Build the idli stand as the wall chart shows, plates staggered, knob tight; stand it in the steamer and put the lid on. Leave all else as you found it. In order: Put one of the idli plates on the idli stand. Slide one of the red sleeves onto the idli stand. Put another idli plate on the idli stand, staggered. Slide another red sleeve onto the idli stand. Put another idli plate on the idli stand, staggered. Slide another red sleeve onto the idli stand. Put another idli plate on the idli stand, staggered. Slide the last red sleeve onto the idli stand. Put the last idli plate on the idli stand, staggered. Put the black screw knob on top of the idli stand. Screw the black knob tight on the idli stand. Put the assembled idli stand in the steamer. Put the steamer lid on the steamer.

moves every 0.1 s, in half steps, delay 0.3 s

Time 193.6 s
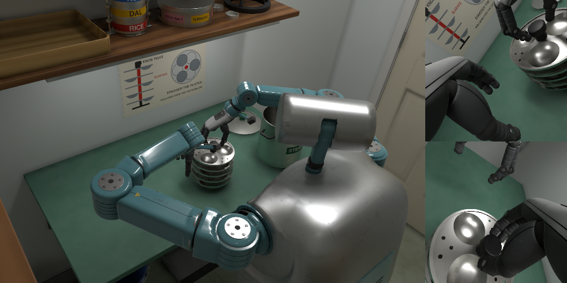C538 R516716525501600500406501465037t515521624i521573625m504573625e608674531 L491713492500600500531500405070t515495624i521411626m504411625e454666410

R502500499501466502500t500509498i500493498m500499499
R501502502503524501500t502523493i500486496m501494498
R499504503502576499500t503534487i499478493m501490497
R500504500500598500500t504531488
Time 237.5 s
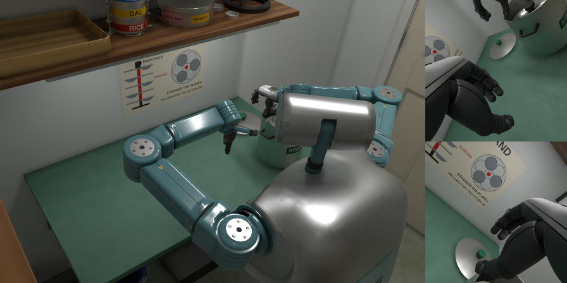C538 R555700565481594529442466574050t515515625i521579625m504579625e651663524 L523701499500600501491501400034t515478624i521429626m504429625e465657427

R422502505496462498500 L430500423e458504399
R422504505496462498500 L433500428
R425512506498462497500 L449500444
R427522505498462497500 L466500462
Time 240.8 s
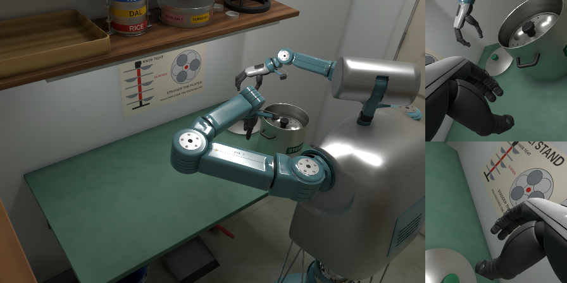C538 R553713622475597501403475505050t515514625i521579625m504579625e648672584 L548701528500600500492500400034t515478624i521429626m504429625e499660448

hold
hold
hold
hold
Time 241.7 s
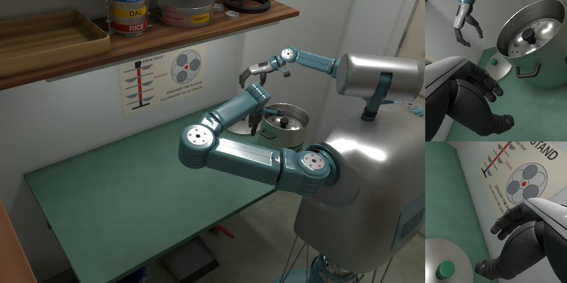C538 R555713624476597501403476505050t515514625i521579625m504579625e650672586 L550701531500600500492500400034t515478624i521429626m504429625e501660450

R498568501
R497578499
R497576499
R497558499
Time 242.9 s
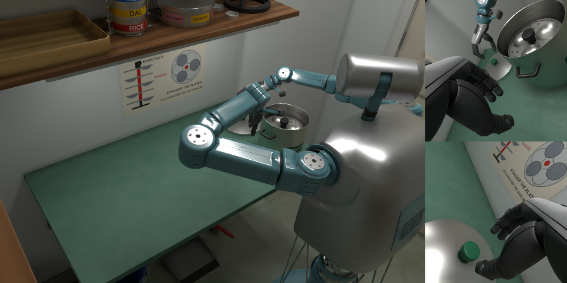C538 R555736624476597501403475505050t515514625i521579625m504579625e647686584 L550701531500600500492500400034t515478624i521429626m504429625e501660451

R489544488
R487544489
R490536494
R494524497
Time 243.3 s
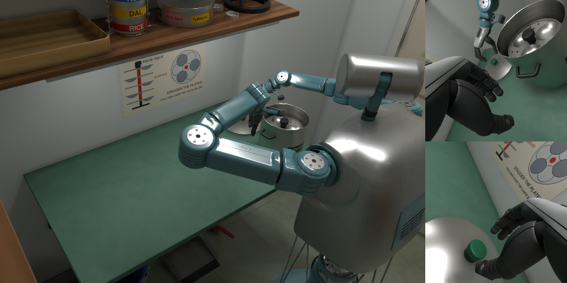C538 R553743622476597501403476505050t515514625i521579625m504579625e645689582 L550701531500600500492500400034t515478624i521429626m504429625e501660451

R497514499
hold
R500502500
hold
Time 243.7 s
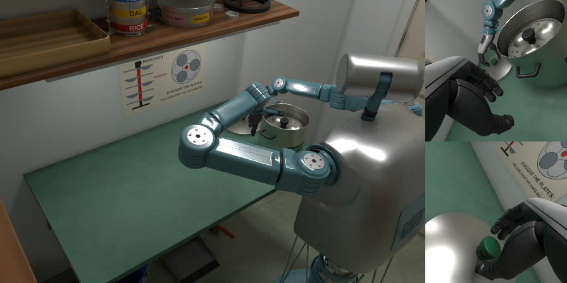C538 R552749621475597501403475505050t515514625i521579625m504579625e641693579 L550701531500600500492500400034t515478624i521429626m504429625e501660451

Rt500506500i500495500m500495500
hold
Rt500506500i500495500m500495500
Rt500505500i500495500m500495500
Rt500505500i500495500m500495500
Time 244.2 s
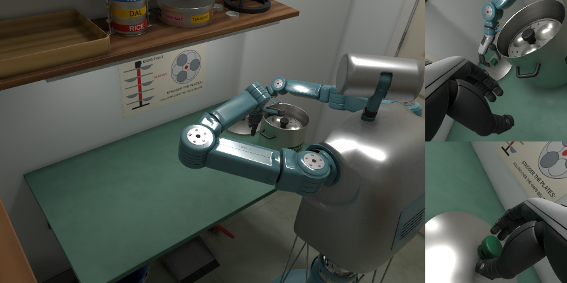C538 R552749621476597501403475505043t515518625i521576625m504576625e641693579 L550701531500600500492500400034t515478624i521429626m504429625e501660451

Rt500505500i500495500m500495500
Rt500505500i500495500m500495500
Rt500501500i500499500m500495500
Rt500508498i500496499m500498499
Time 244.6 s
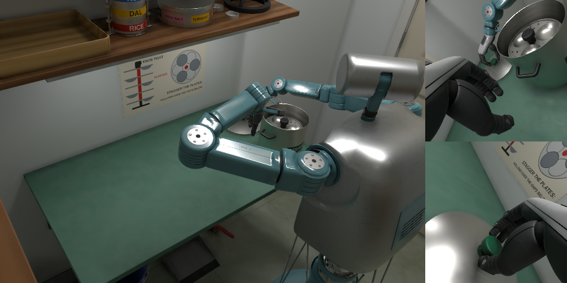C538 R552749621476597501403475505031t516524625i521570625m504570625e641693579 L550701531500600500492500400034t515478624i521429626m504429625e501660451

Rt502523493i499486496m500494497
Rt503537485i499478492m501490495
Rt504539483i499475491m501487495
Rm501487495
Ri499475491
Rm501486495
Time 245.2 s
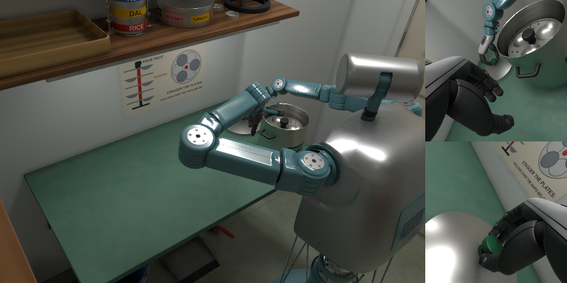C538 R552749621475597501403475505026t516527624i521568625m504568625e641693579 L550701531500600500492500400034t515478624i521429626m504429625e501660451

hold
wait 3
R502502499
hold
hold
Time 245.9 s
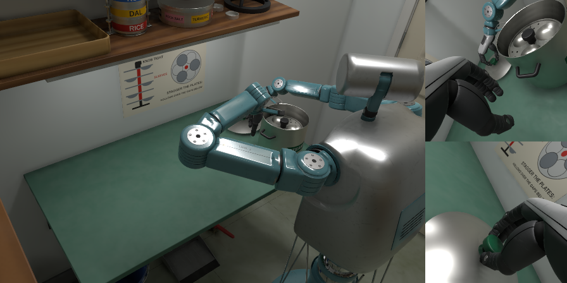C538 R552749621475597501403475505025t516528624i521568625m504568625e641693579 L550701531500600500492500400034t515478624i521429626m504429625e501660451

hold
R500494500e500486504 L501500502
R502484499 L505500504
R502464496 L506500506
R505442493499502498500 L505500504
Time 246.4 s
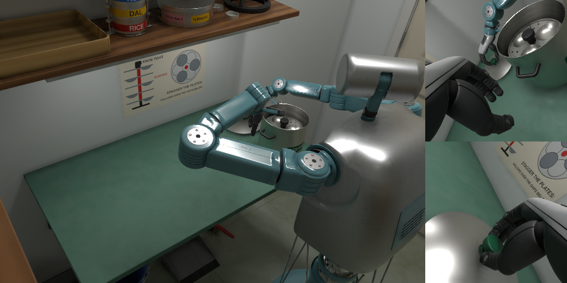C538 R552749621475597501403475505025t516528624i521568625m504568625e642692580 L550701531500600500492500400034t515478624i521429626m504429625e501660451

R512420484499504498500
R517404477500504500500
R521398472500504500500t503535485i499474490m500486495
R522396471500506500500e549426518
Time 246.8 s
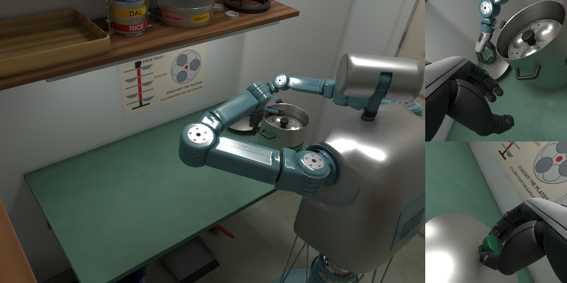C538 R553740620476597501403476506025t516529624i521569625m504569625e649685585 L551701532500600500491500400034t515478624i521429626m504429625e501660452

R521396472498506501500e545426511
R520396470498506501500e540434505
R521400469499504498500e537442500
R525404467499504498500e533442497
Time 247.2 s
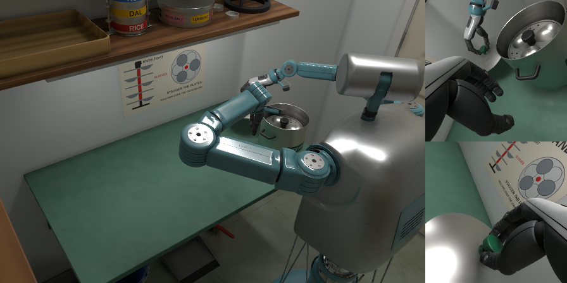C538 R557718615476597503403476510025t516529624i520569625m503568625e660669589 L551701532500600500492500400034t515478624i521429626m504429625e501660452

R533426453498504501500
R541454439498506501500
R549482425500506500500
R556498412499504498500
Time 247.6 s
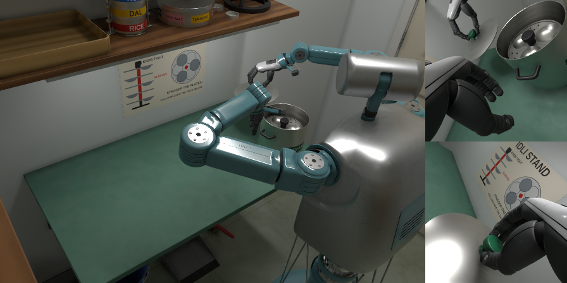C538 R562697607476597504404476513025t516529624i519569625m503568625e669657588 L551701532500600500492500400034t515478624i521429626m504429625e501660452

R560506408499504498500e564488491
R560508408497506499500e557492490
R558508409497506499500e547496489
R554508413t502534485e539502491
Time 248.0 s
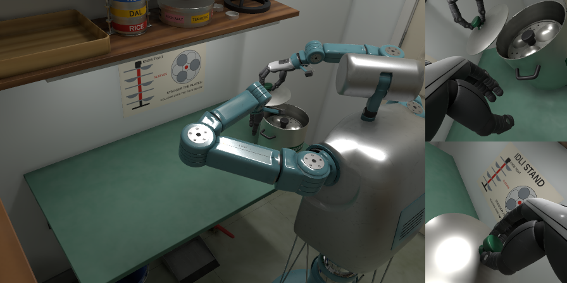C538 R574694591476597505404476517025t516529624i519569625m503568625e682654587 L551701532500600500492500400034t515478624i521429626m504429625e501660452

R542506432500502500500e526500492
R528504456500502500500
R513502479
R503500494
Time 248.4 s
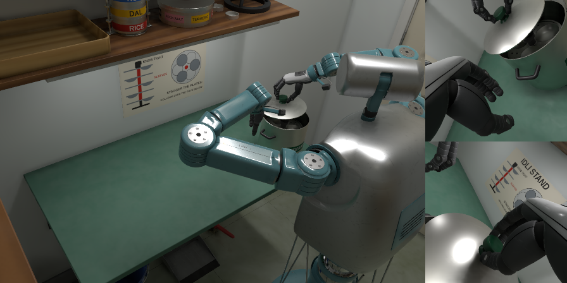C538 R586696572476597505405476521025t516529624i519569625m503568625e691653584 L551701532500600500492500400034t515478624i521429626m504429625e501660452

hold
hold
hold
hold
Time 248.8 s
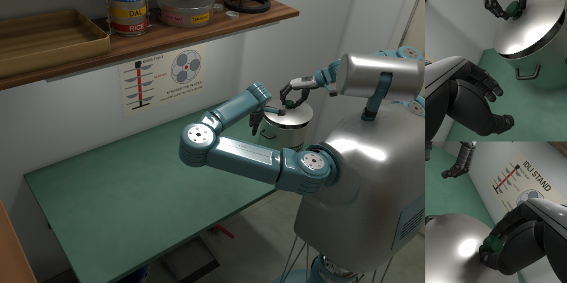C538 R588696568476597506405476521025t515529624i519569625m503568625e692653584 L551701532500600500492500400034t515478624i521429626m504429625e501660452

hold
L502500499
Rt501534486i501473490
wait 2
R499504498499500505500i497477491m501485494
R500510496500500512500
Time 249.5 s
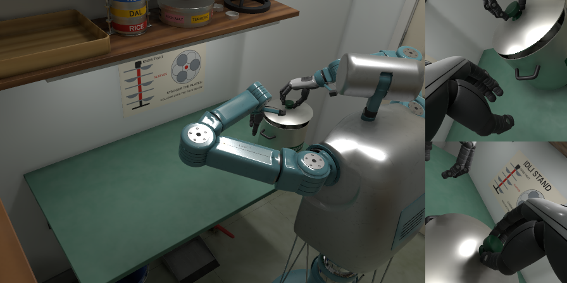C538 R588696568476597506405476521024t515529624i522567625m503569625e692653584 L552701531500600500492500400034t515478624i521429626m504429625e501660452

R501514495500500512500t506534485
R501516497501500509500
R499516498
R499516498501500502500t507534486m502484494
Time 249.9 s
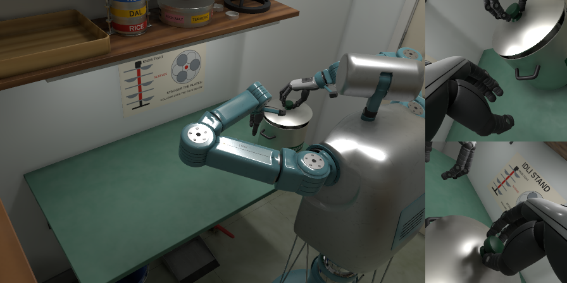C538 R588698567471596505407471521023t512529623i524566625m503569625e694657584 L552701531500600500492500400034t515478624i521429626m504429625e501660452

R500512500
R500508500
hold
hold
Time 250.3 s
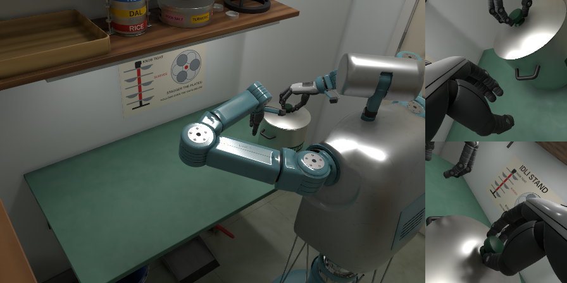C538 R588701567468595506408468521023t513529623i524566625m503569625e694659585 L552701531500600500492500400034t515478624i521429626m504429625e501660452

Rt507534485i496477490
hold
hold
R501504502t504518495i499487496m501492497
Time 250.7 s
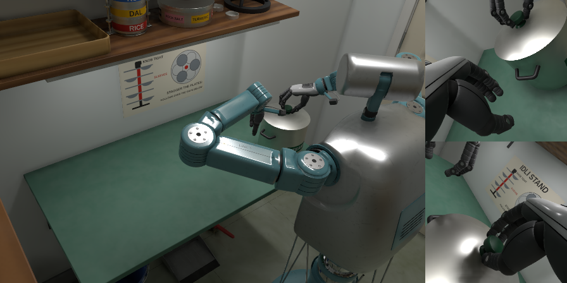C538 R588702567468595506408467521024t513529623i523566625m504569625e694659585 L552701531500600500492500400034t515478624i521429626m504429625e501660452

Rt500499500i501499500m500499500
Ri501500500m500501500
Rt500498500i501501500m500501500
Rt500498500i501501500m500501500
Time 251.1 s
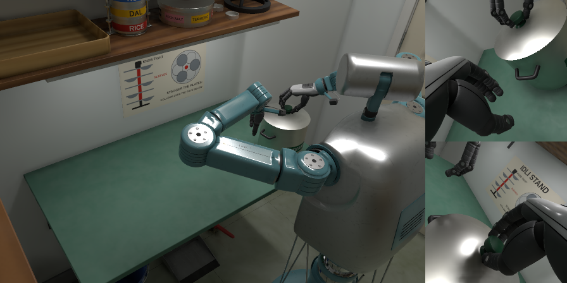C538 R588702567468595506408467521026t513528623i522568625m503570626e695660585 L552701531500600500492500400034t515478624i521429626m504429625e501660452

Rt500496501i501502500m500502500
Rt500488501i500508500m501508500
Rt501484501i498510500m501509499
Rt501483501i498506500m501505499
Rt502484501m500499500
Rt501485501i499499500
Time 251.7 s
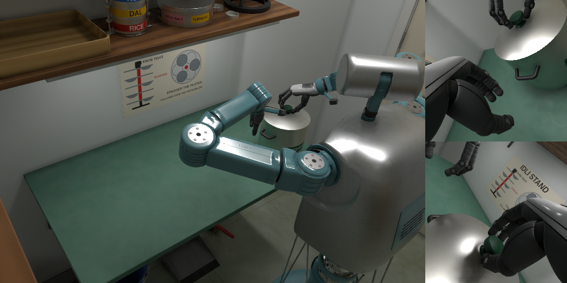C538 R588701567468595506408468521037t514524623i523576625m504578626e694659585 L552701531500600500492500400034t515478624i521429626m504429625e501660452

Rt501486501m500498500
R502504499t501481500i500505500m500505500 L499500498
R506496499t501479500i500507500m500507500 L498500492
R511484498t500480499 L497500483
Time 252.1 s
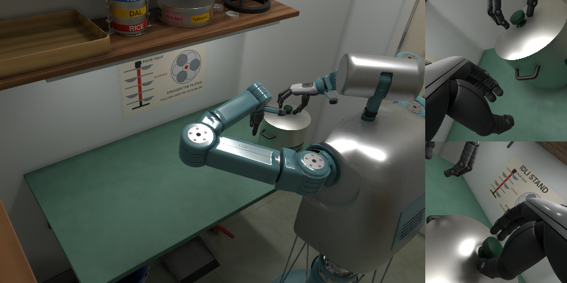C538 R588701567468595506408468521045t516517624i521577625m504577625e694659585 L552701531500600500492500400034t515478624i521429626m504429625e501660452

R518470499 L497498474
R534462499t499505500 L496498472
R553466500t499512501 L495500480
R558474501t499512501 L497500488
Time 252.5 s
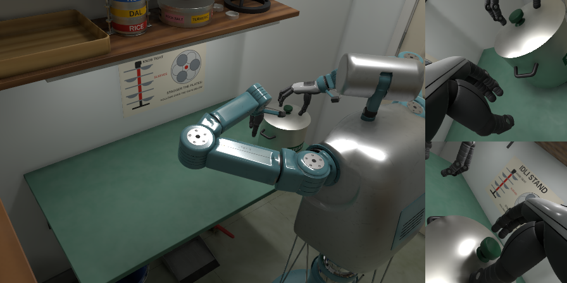C538 R590698567469595506408468521073t516496623i521584625m504584625e697658583 L551701528500600500492500400034t515478624i521429626m504429625e501660449

R543484503t500508500
R519494501
R503498501
hold
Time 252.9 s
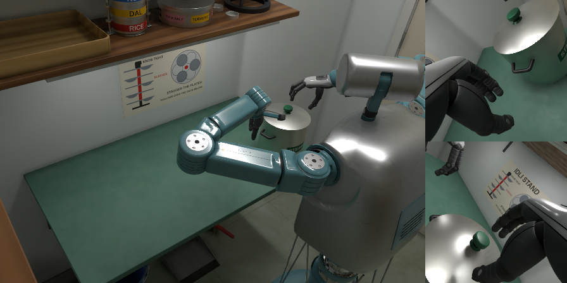C538 R601692567468595506408467521061t515508624i521584625m504584625e709659578 L551701525500600500492500400034t515478624i521429626m504429625e500661445

hold
hold
R511498507
R524496518
R545490534
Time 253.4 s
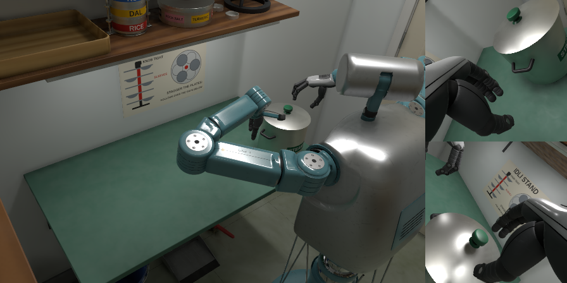C538 R601691567468595506408468521059t516510624i521584625m504584625e710659577 L550701525500600500492500400034t515478624i521429626m504429625e500661445

R559486547
R567484552
R570486554
R569486552
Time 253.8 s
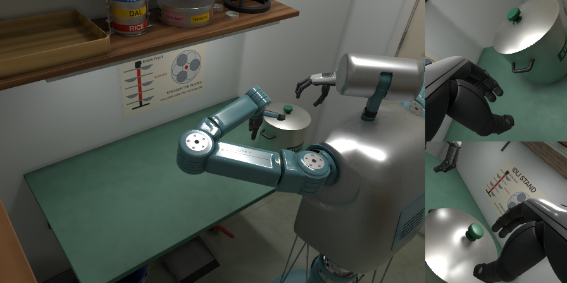C538 R608690572468595506408468521059t516510624i521584625m504584625e719663571 L550701525500600500492500400034t515478624i521429626m504429625e500661445

R565486548
R550490538
R533494525
R514496513
